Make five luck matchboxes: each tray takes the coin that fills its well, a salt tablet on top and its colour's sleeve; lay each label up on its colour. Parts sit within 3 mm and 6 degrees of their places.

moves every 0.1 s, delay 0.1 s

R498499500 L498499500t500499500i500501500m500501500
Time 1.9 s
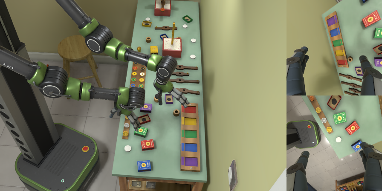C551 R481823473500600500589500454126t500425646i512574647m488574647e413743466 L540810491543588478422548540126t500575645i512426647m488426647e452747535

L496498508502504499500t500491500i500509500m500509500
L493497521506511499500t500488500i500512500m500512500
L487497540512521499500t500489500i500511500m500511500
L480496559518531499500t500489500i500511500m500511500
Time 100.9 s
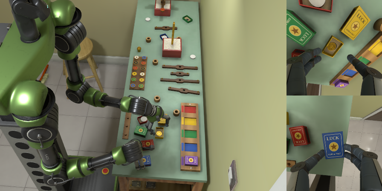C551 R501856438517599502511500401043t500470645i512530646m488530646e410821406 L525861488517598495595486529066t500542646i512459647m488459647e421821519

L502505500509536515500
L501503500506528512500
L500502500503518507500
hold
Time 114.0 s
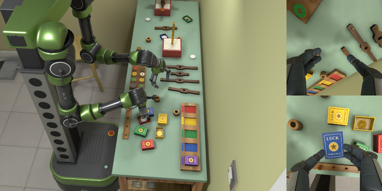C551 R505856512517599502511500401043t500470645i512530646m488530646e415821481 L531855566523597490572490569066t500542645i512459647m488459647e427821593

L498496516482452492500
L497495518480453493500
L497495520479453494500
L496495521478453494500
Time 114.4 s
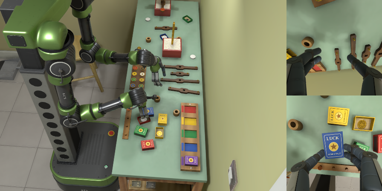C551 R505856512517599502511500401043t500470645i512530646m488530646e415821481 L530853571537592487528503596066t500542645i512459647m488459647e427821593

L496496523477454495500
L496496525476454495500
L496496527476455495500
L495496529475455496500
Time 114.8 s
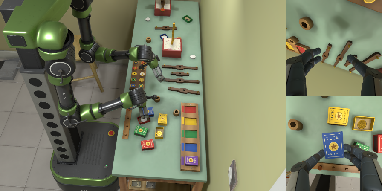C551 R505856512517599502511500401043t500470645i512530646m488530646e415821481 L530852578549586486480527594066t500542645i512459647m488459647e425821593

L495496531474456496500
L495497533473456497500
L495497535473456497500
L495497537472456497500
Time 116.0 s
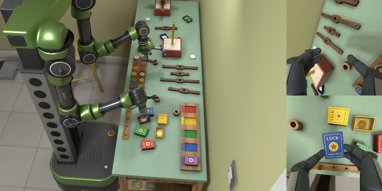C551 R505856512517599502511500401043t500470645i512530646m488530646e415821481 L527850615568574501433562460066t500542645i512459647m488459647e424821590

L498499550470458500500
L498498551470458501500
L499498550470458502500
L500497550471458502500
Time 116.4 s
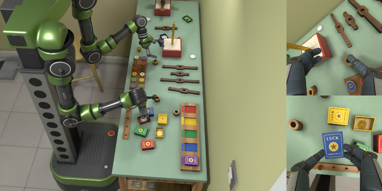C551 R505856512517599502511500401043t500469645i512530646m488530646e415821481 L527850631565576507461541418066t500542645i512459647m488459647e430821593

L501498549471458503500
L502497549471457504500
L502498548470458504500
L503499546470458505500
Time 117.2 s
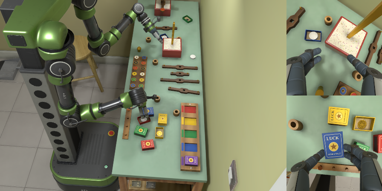C551 R505856513517599502511500401043t500469645i512530646m488530646e415821481 L529850661547588508547483413066t500542645i512459647m488459647e440819607

L508504538473457509500
L509505536474457510500
L510507534475457512500
L511508532476457514500
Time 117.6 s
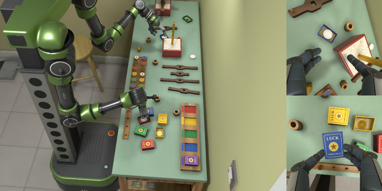C551 R505856513517599502511500401043t500469645i512530646m488530646e415821481 L531852673535594500582469451066t500542645i512459647m488459647e446817614

L511511530477457515500
L512513527478457516500
L513515525480458517500
L513516522482460517500
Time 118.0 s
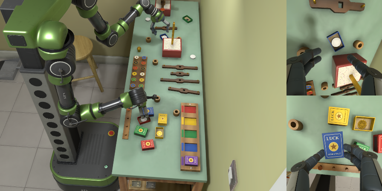C551 R505856513517599502511500401043t500469645i512530646m488530646e415821481 L535857683520597487598481507066t500542645i512459647m488459647e453813622

L511515518486466515500
L509512512490474512500
L505507507494484508500
hold
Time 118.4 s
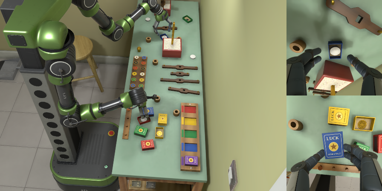C551 R505856513517599502511500401043t500469645i512530646m488530646e415821481 L538861687511597479593497537066t500542645i512459647m488459647e459809627

hold
hold
hold
hold
hold
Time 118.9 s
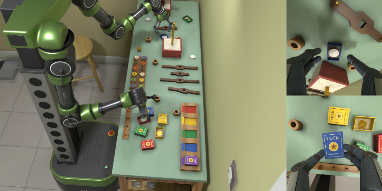C551 R505856513517599502511500401043t500469645i512530646m488530646e415821481 L538862688510597478591500541066t500542645i512459647m488459647e460808628

hold
hold
L499499498
hold
hold
L499498499
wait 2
L498510500t500495500i500505500m500505500
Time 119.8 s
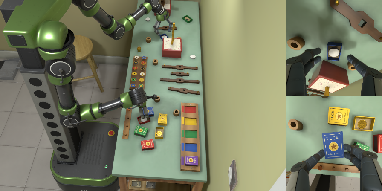C551 R505856513517599502511500401043t500469645i512530646m488530646e415821481 L538862688510597478591500541066t500542645i512459647m488459647e460808628

L498520500
L498523500t500495500i500505500m500505500
L499519500t500495500i500505500m500505500
Lt500495500i500505500m500505500
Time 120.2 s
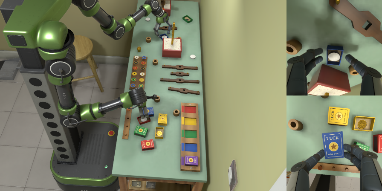C551 R505856513517599502511500401043t500469645i512530646m488530646e415821481 L538868688510597478591500541055t500537645i512464647m488464647e460808628

Lt500495500i500505500m500505500
L499501499t500495500i500505500m500505500
Lt500496500i500505500m500505500
Lt500496500i500505500m500505500
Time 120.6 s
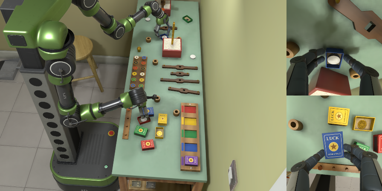C551 R505856513517599502511500401043t500469645i512530646m488530646e415821481 L538870688510597478591500541043t500531645i512470647m488471647e460808628

Lt500496500i500505500m500505500
Lt500501500i500505500m500505500
Lt500498499i500502499m500502499
R499499501 L499498499t500494499i500504499m500504499
R499497510501496498500 L499494499t500488497i500505498m500506498
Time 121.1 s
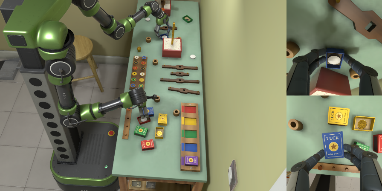C551 R505856513517599502511500401043t500469645i512530646m488530646e415821481 L538870688510597478591500541041t500531645i512473647m488473647e460808628

R500496522502492496500 L499489499t500489498i500506499
R501497539503486492500 L499482500i500507498m500508498
R501501552504482489500 L498478500i500508498
R501506560504480487500 L493478500500502500500
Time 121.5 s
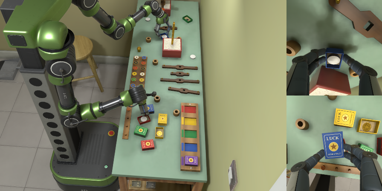C551 R506855520521598505520501402043t500469645i512530646m488530646e416821481 L538866688510597478591500541039t500528645i512472646m488473647e460808628

R500511560504480487500 L485481499500506500500
R500514550504483489500 L473482496499511500500
R500513538503487492500 L464483491499517500500
R500509523502492495500 L458485478499523500500
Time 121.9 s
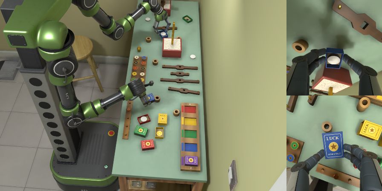C551 R507858538532594514539500408043t500469645i512530646m488530646e418821480 L533861688508597477594500535039t500528645i512473646m488473647e457810627

R499505511 L457487463499528500500
L462490448499530500500
R499501500501499499500 L470492438499530500500
R499500499 L480494431499528500500
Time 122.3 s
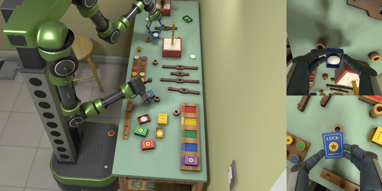C551 R507860543534593517544500410043t500469645i512530646m488530646e418821481 L521857677502597476600500507039t500528645i512473646m488473647e450815619

L488495427499526500500
L495496426499524500500
L500496425499523500500
L503497425499521500500
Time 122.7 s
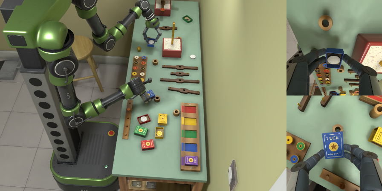C551 R507860543534592517544500410043t500469645i512530646m488530646e418821480 L517856655495597476598500479039t500528645i512473646m488473647e444818608

L506497426499520500500
L508497426499519500500
L510497426499519500500
L511497426500519500500
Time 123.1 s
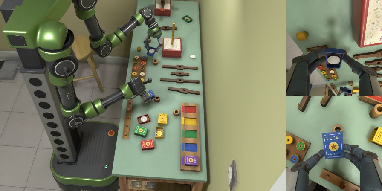C551 R507860543534592517544500410043t500469645i512530646m488530646e418821481 L519855632490597477591500458039t500528645i512473646m488473647e441820601

L512497427500519500500
L514496427500519500500
L515497428499519500500
L516497428499519500500
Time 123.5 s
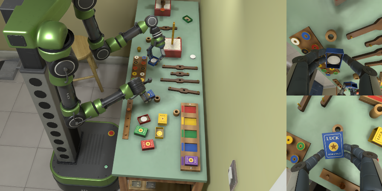C551 R507860542534592517544500410043t500469645i512530646m488530646e418821481 L523854609485597481580501440038t500528645i512473646m488473647e441820597

L517497428499519500500
L519497428499519500500
L520498428499519500500
L520499428499520500500
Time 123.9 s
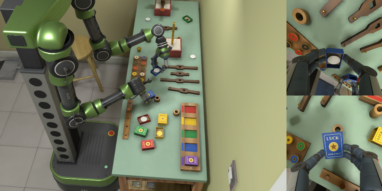C551 R507860542534592517544500410043t500469645i512530646m488530646e418821481 L529854584480597485564501423038t500528645i512473646m488473647e446819595

L520501430499521499500
L519504437499521499500
L516506446499519499500
L507508457499515500500
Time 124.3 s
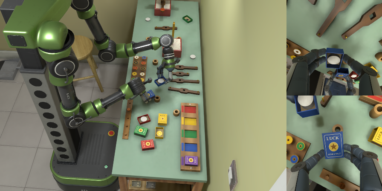C551 R507860542534592517544500410043t500469645i512530646m488530646e418821480 L535855564477597489546501411038t500528645i512473646m488473647e455817591

L498508466499511500500
L489506476499507500500
L485503485
L487501492
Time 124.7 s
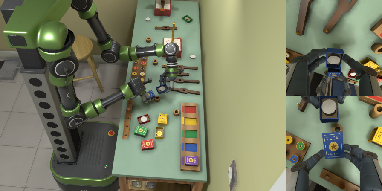C551 R507860542534592517544500410043t500469645i512530646m488530646e418821480 L535857556476597491537500407038t500528645i512473646m488473647e456817588

hold
hold
hold
hold
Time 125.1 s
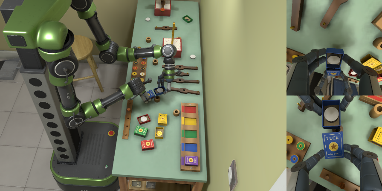C551 R507860542534592517544500410043t500469645i512530646m488530646e418821480 L532857554476597491536500407038t500528645i512473646m488473647e455817588

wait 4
L498500500
L497500499
L495500498
L495500498
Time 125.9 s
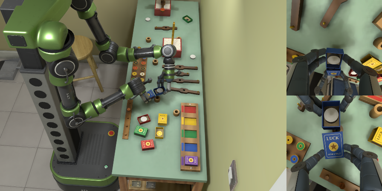C551 R507860542534592517544500410043t500469645i512530646m488530646e418821480 L532858554476597490536500407038t500528645i512473646m488473647e454818588

L495500497
L495501496
L495501496
L495501496
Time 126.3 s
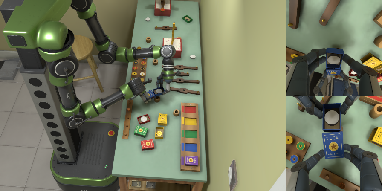C551 R507860542534592517544500410043t500469645i512530646m488530646e418821480 L530858553476597490536500407038t500528645i512473646m488473647e453818588

R500497501498502503500 L495501497
R500495502496504507500 L494500498
R501493504495505511500 L493499498
R502493504495505512500 L491499498
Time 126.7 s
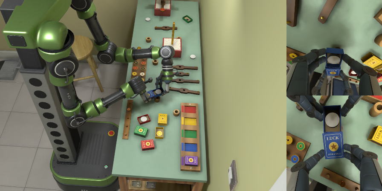C551 R507859543529595513541500409043t500469645i512530647m488530646e421821482 L529858552476597491536500407038t500528645i512473646m488473647e452818588

R501493504495504511500 L492498498
R501495503496504509500 L492498498
R500496502497503507500 L492499497
R500497501498502505500 L491499497
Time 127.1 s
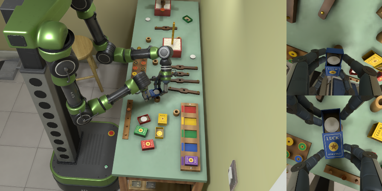C551 R507858544519598508537500407043t500469645i512530647m488530646e427821485 L527858552476597490536500407038t500528645i512473646m488473647e450819588

L491499497
R499498500 L491499497
L493499497
L495500498
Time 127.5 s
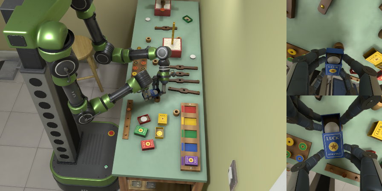C551 R507857544517598507536500407043t500469645i512530647m488530646e429821486 L524858551476597491536500407038t500528645i512473646m488473647e447819588

hold
hold
hold
L504499502
R499499500500501499500 L510498505500500501500
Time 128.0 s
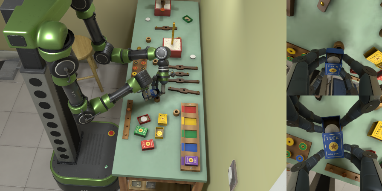C551 R507857544517598507536500407043t500469645i512530647m488530646e429821486 L524858551476597490536500407038t500528645i512473646m488473646e447819588

L516498507
L520498509
L519498509
R500500500501500499500 L517496509
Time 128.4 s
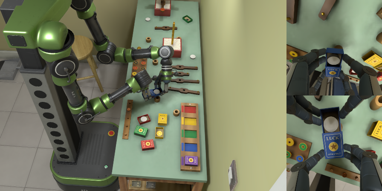C551 R507857544518598507536500407043t500469645i512530647m488530646e428821486 L530858553475596490536500407038t500529645i512473646m488473646e453818588

R499501499502498496500 L510490506
R498503498503497493500 L505481503
R497504497504496491500 L501471501
R496505496504495489500 L500465500
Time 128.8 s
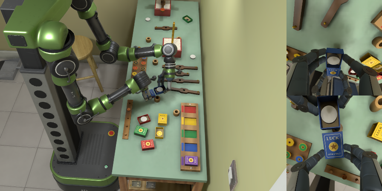C551 R507858544523597510538500408043t500469645i512530647m488530646e425821484 L532853555475596490536500407038t500528645i512473646m488473646e456817588

R497505496505495489500 L499467500
R497505496505495489500 L499473500
R498504497504496491500 L499483500
R499503498503497493500 L499493500
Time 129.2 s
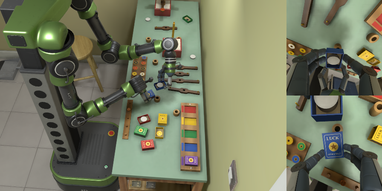C551 R507860543533593516543500410043t500469645i512530647m488530646e419821481 L532844555476596490536500407038t500528645i512473646m488473646e458816588

L499507500
L499519500
L499530500
L499534500
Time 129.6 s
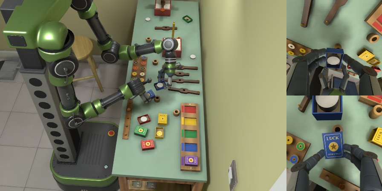C551 R507860542536592518544500410043t500469645i512530647m488530646e417821480 L532849555475596491536500407038t500528645i512473646m488473646e457817588

L499529500
L498522499
hold
hold
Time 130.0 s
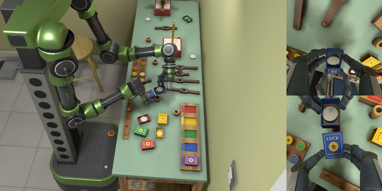C551 R507860542536592518544500410043t500469645i512530647m488530646e417821480 L532857555475596491536500407038t500528645i512473646m488473646e455817588

hold
L499500500
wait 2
L498500500
R499499500500500501500 L497500499499500500500
L496501498
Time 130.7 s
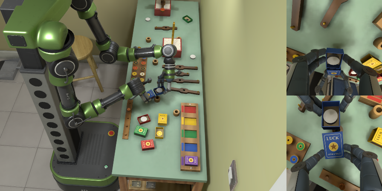C551 R507860542536592518544500410043t500469645i512530647m488530646e417821480 L532857555475596490536500407038t500528645i512473646m488473646e455817588

L496501497
L496501497
L495501496
R500499500 L495501496
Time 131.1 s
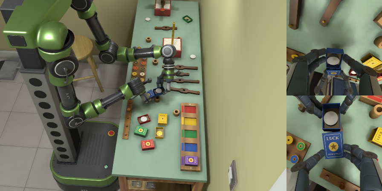C551 R507860542535592518544500410043t500469645i512530647m488530646e418821480 L531858554475596490536499407038t500528645i512473646m488473646e454818588

R500498500499501501500 L495501496
R500497501498502504500 L495500497
R500495502496504508500 L494499497500500501500
R501493503495505511500 L493499498
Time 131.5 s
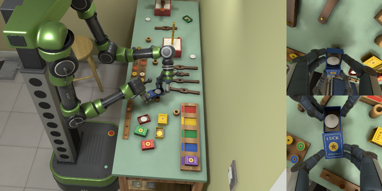C551 R507860542533593516543500410043t500469645i512530647m488530646e420821481 L530858553475596490536499407038t500528645i512473646m488473647e453818588

R502493504495505511500 L491499498
R501493504495504511500 L492499498i500507499
R501495503496504509500 L491499498
R500496502497503507500 L492499497
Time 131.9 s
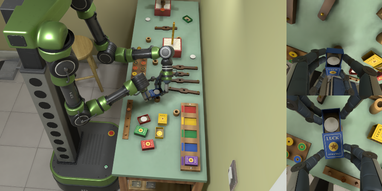C551 R507858544521597509538500408043t500469645i512530647m488530646e426821485 L527858552474596490536500407039t500528645i512473646m488473646e451818588

R500497501498502505500 L492499497
L492499497
L491499497
R499499500 L492499497
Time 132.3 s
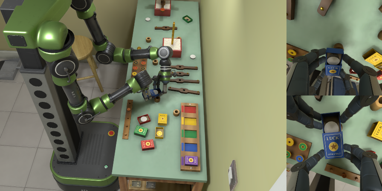C551 R507857544517598507536500407043t500469645i512530647m488530646e429821486 L525858551474596490536500407039t500528645i512473646m488473646e449819588

hold
R499499500
hold
hold
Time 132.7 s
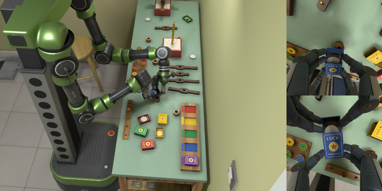C551 R507857544517598507536500407043t500469645i512530647m488530646e429821486 L524858551474596490536500407039t500528645i512473646m488473646e448819588

L504499502
L510499504
L517499507
L521499509
L520499510
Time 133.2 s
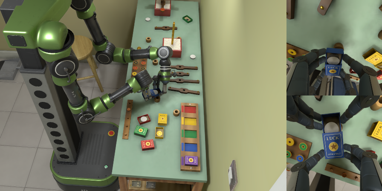C551 R507857544517598507536500407043t500469645i512530647m488530646e429821486 L527858552474596490536500407039t500528645i512473646m488473646e452818588

R499500500500500499500 L517496509501500499500
R498501499501499496500 L510490506
R497503498503497493500 L505481503
R497504497504496490500 L501471501
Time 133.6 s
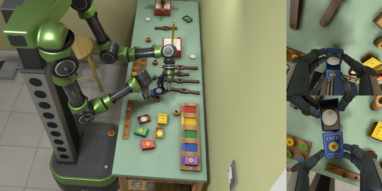C551 R507858544519598507537500407043t500469645i512530647m488530646e427821485 L532857555475596490536500407039t500528645i512473646m488473646e456817588

R497504496505495489500 L499465500
R498505496505495489500 L500467500
R498505496505496489500 L500473500
R499504497504497491500 L499483500
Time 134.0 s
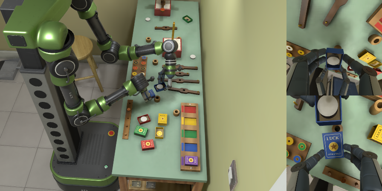C551 R507859543530594514542500409043t500469645i512530647m488530646e421821482 L533846555475596490536500407039t500528645i512473646m488473646e458816588

R498503498503497493500 L499493500
R499502499502498496500 L498507500
R499501499 L499519500
L499530500
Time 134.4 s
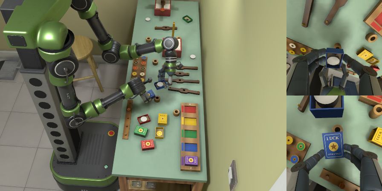C551 R507860542535592518544500410043t500469645i512530647m488530646e418821480 L533846555475596490536500407039t500528645i512473646m488473646e458816588

L499534500
L498529500
L498521499
L498512499
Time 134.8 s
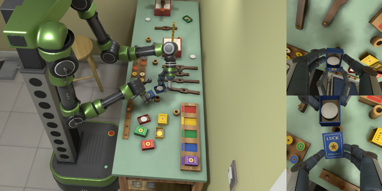C551 R507860542535592518544500410043t500469645i512530647m488530646e418821480 L533855555475596491536500407039t500528645i512473646m488473646e456817588

L498506499
hold
hold
hold
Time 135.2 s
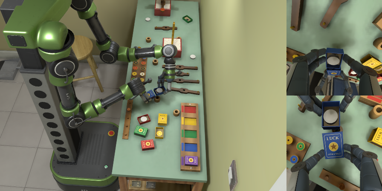C551 R507860542535592518544500410043t500469645i512530647m488530646e418821480 L532858554475596490536500407039t500528645i512473646m488473646e455817588

hold
L498499500
L497499499
L496500498
L495500497
L495500497
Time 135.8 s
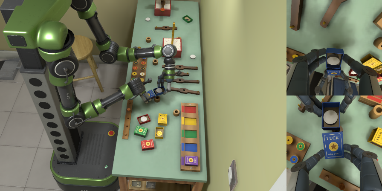C551 R507860542535592518544500410043t500469645i512530647m488530646e418821480 L532858554475596490536500407039t500528645i512473646m488473646e455817588

L495501496
L495501496
R499499500500501501500 L495501496
R500497501498502503500 L495500497
